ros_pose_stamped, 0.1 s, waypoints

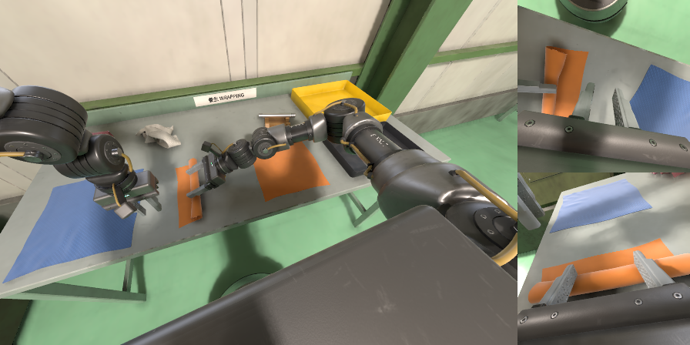R 522 63 36, 9 90 -42, 99 -10 0, 90. L 429 170 91, 0 -1 -100, 0 100 -1, 30. Base. Head -22 52. Camera 120 -28 524, 57 -23 -79, -37 -93 0
right_pose: {position: {x: 0.5220, y: 0.0628, z: 0.0361}, orientation: {x: -0.626, y: -0.566, z: -0.400, w: 0.358}}
right_gripper: {position: 0.0896}
left_pose: {position: {x: 0.4293, y: 0.1695, z: 0.0910}, orientation: {x: 0.000, y: -1.000, z: 0.003, w: 0.001}}
left_gripper: {position: 0.0298}
base: {forward: 0.0000, left: 0.0000, turn_left: 0.000}
head: {pan: -0.380, tilt: 0.904}

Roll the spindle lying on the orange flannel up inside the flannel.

right_pose: {position: {x: 0.5229, y: 0.0655, z: 0.0324}, orientation: {x: -0.628, y: -0.562, z: -0.399, w: 0.360}}
left_pose: {position: {x: 0.4296, y: 0.1696, z: 0.0907}, orientation: {x: -0.004, y: -1.000, z: 0.004, w: 0.003}}
left_gripper: {position: 0.0303}
